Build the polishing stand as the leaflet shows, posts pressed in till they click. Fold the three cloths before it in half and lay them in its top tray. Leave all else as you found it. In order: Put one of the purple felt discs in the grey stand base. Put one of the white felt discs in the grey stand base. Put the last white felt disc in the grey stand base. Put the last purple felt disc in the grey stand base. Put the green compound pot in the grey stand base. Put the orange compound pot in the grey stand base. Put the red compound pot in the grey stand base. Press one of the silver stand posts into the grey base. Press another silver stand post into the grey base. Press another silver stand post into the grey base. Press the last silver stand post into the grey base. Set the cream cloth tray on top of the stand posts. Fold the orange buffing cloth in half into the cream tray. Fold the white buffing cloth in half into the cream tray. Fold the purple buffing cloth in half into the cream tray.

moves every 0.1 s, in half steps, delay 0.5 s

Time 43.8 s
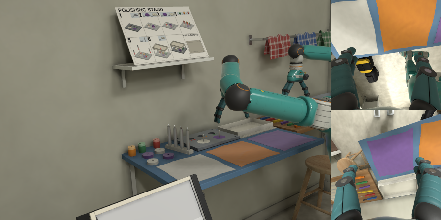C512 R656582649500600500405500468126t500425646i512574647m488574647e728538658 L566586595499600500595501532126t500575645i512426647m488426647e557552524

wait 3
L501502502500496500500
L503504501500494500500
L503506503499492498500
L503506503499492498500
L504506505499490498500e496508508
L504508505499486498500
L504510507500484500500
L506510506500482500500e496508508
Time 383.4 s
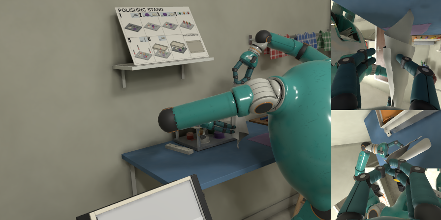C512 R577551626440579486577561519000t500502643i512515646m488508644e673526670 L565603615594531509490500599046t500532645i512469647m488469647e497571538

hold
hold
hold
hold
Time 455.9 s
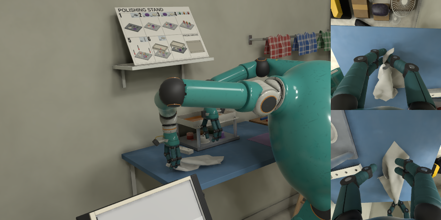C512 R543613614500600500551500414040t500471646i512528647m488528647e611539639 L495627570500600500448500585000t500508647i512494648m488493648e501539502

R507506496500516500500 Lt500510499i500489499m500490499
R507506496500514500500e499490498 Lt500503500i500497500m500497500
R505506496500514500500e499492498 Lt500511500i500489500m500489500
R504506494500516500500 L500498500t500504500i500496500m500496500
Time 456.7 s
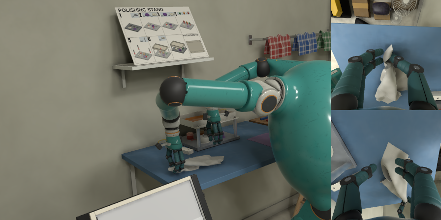C512 R546616612500600500532500405041t500470646i512528647m488528647e612539640 L498630568500600500448500585013t500516645i512486646m488486646e501539501

R508514493500518500500 L506444513500516500500
R506512494500516500500 L510452518500518500500
R504508494500512500500 L512470521500524500500
R503506497500508500500 L513486525500528500500
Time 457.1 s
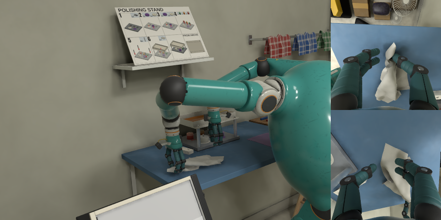C512 R547617611500600500521500402041t500470646i512528647m488528647e612538640 L498629568500600500448500585030t500524646i512477647m488477646e501538501

R502506499500506500500 L513494527500530500500
R502504499500504500500 L514496529500530500500
R501504497500504500500 L516496528500532500500
R501504497500506500500 L516498528500530500500
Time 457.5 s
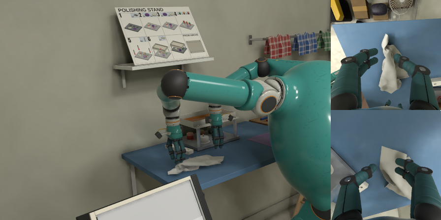C512 R548620609500600500508500400041t500470646i512529647m488528647e612539641 L499618571500600500456500590035t500527646i512475647m488474646e503533501

R501504497500506500500 L516498528502530499500
R501504497500506500500 L516498528502530499500
R501504497500506500500 L516496528500532500500
R501504497500506500500 L516496528500532500500
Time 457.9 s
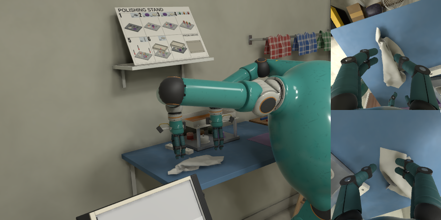C512 R549621609500600500503500400041t500470646i512529647m488528647e612540641 L502616576500600500477500597035t500527646i512474647m488474646e500540504

R501504497500506500500 L517498530500530500500
R501504497500506500500 L516500528500530500500
R502506499500504500500 L516502528500530500500
R504506499500504500500 L514506529500530500500
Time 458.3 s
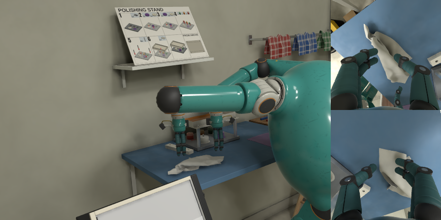C512 R549622608500600500499500400041t500470646i512529647m488528647e612540641 L506615582500600501500499600035t500527646i512474647m488474646e498547509

R504504499500506500500 L514512529500530500500
R501504497 L515518531500530500500
R501504497500504500500 L514520529500530500500
R502504499500504500500 L513520527502528499500
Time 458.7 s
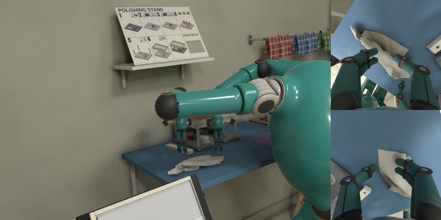C512 R549623608500600500494500400041t500470646i512529647m488528647e611540640 L509615588500600500523500597035t500527646i512474647m488474646e496554515

R500504500500504500500 L510518524502524499500
R500504500e499496496 L510514518500520500500
R500502500500502500500 L506510513501514502500
R500500500 L503506508500508500500
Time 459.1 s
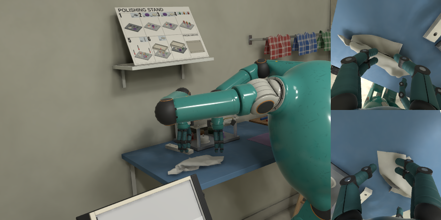C512 R550624607500600500491500400041t500470646i512529647m488528647e611541641 L512617595500600500544500590035t500527646i512474647m488474646e495560523

L501504504
hold
hold
R500502500 L502504499503500501500
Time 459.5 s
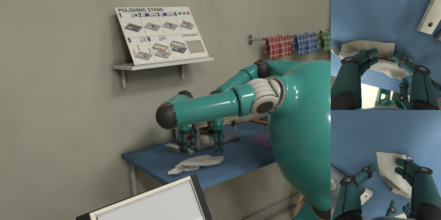C512 R550625607500600500489500401041t500470646i512529647m488528647e611541640 L514621600500600500560500580035t500527646i512474647m488474646e496565528

R498506501500502500500i500499500 L501508497503502501500t500502500i500498500m500498500
R497514499 L502516495
R497518499503502501500 L505522496501504502500t500502500i500498500m500498500
R497522499 L505528496503504501500
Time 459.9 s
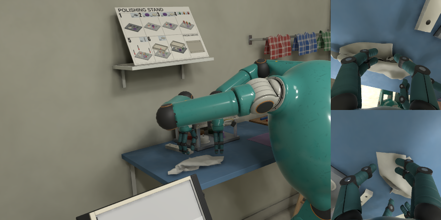C512 R550625607500600500488500401041t500470646i512529647m488528647e611541640 L515622601501600500563500578035t500527646i512474647m488474646e496565529

R498524501500502500500 L503530497
R500522500 L501526497
R500516500 L500522500
R500510500 L500514500
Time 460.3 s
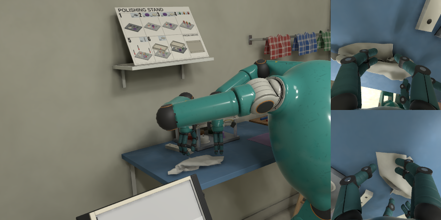C512 R550627607500600500487500401041t500470646i512528647m488528647e611542640 L515623601500600501563500577038t500528646i512473647m488473647e496566528

R500508500 L500508500
L500504500
hold
hold
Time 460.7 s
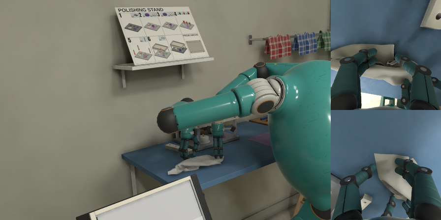C512 R550631607500600501486501401041t500470646i512528647m488528647e610545639 L516629600499600502565499576039t500529646i512472647m488472647e496569528

hold
L500502500
R500504500 L500504500
R498506501 L500506500
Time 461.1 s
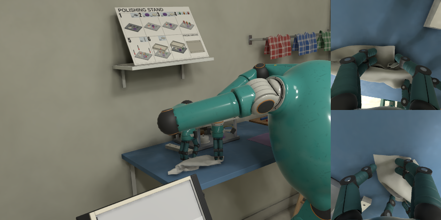C512 R550633607500600501486501401041t500470646i512528647m488528647e610546639 L516632600499600502565499576039t500529646i512472647m488472647e497570527

R500506500 L500506500
R500506500 L500506500
L500508500
Ri500501500 L500508500
hold
Rt500505500i500496500m500495500 Lt500494500i500504501m500504501
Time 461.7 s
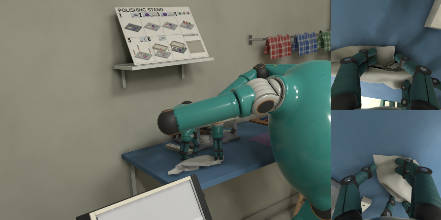C512 R549634607500600501486501401041t500470646i512528647m488528647e610546639 L516632600499600502565499576039t500529646i512472647m488472647e497570527

R501506502
Rt500505500
R499506504t500505500i500496501m500495500 L501506502t500494500i500505500m500505500
Rt500505500m500495500 Lt500494500i500506500m500506500
Rt500505500i500496500
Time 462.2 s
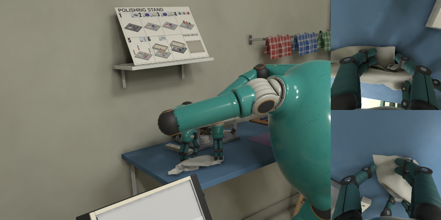C512 R550634607499600501486500401040t500470646i512528646m488528646e610547639 L516633600499600502565500576039t500529646i512473646m488473646e497570528

Rt500505500i500498500m500495500 L501504504t500494500i500506500m500506500
Rt500505500i500499500m500495500 Lt500495500i500501500m500501500
Rt500505500m500495500 Lt500495500i500501499m500500499
R500504506t500505500m500494500 Lt500494500
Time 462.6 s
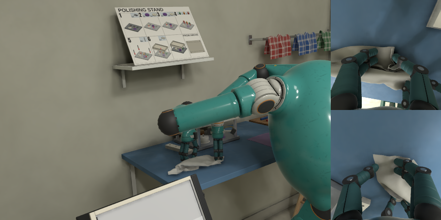C512 R549634607499600500486500401033t500476646i512525646m488525647e610547639 L515633600498600501565500576031t500522646i512475647m488475647e497570528

Rt500505500m500499500 Lt500495500
R500506506t500505500 Lt500495500i500501500
Rt500505500 Lt500494500
Rt500506500 L501506502t500494500i500501500
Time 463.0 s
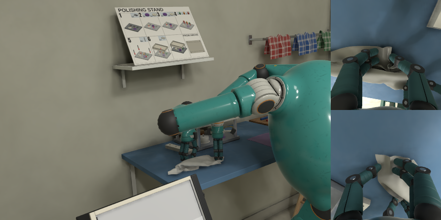C512 R549634606499600500486500401024t500482646i512525646m488521647e610547639 L515633600498600501565500576022t500515646i512475648m488478647e497570528

Rt500506500 Lt500494500i500501500
Rt500506499 Lt500498499i500502500m500501500
Rt500507499 Lt500495497i500506499m500505499
Rt500504499 Lt500492495i500509498m500508498
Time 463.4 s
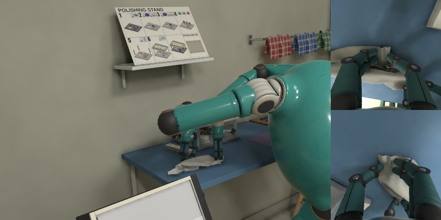C512 R549634607499600500486500401019t500487646i512525647m488522647e610547639 L516633600499600501565500576017t500509646i512474647m488477646e497570528

Rt500505497i500496499m500494498 Lt500492496i500510498m500508498
Rt500508496i500493499m500491498
Rt500509495i500491498m500490497
L503504501i500506499m500503500
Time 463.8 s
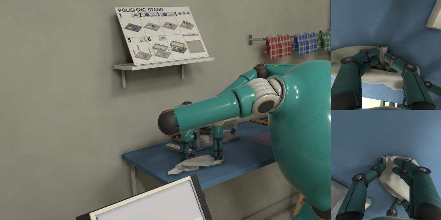C512 R549634607499600501486500401015t500492646i512525647m488523647e610546639 L516633600499600502565500576011t500503645i512474647m488477646e497570528

hold
R501506502t500503499m500496499 L503506501
Lt500497499
Li500505499
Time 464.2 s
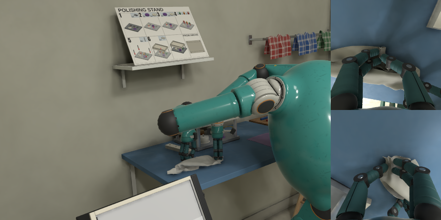C512 R549634607499600501486500401007t500498644i512523646m488520646e610547639 L515633600499600502565500576000t500497642i512478645m488483645e497570528

hold
Ri500496499 Li500506499m500504499
hold
hold
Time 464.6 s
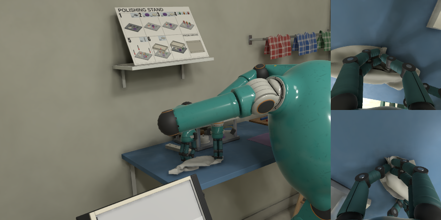C512 R549634607499600501486500401000t500502642i512519645m488516645e610547639 L515633600499600502565500576000t500497642i512479645m488483645e497570527

R501504504 L503502501
R501500504 L503500501
R501494502 L501494502499500498500t500496498
R503488501t500503499m500495499 L501486502
R503482501 L501478502
R503478501500498500500t500504499 L501476502497498499500i500504499m500504499
R503480503499496498500t500504498 L500478500497492499500
R506482504499492498500i500497499m500495498 L502482499499486498500
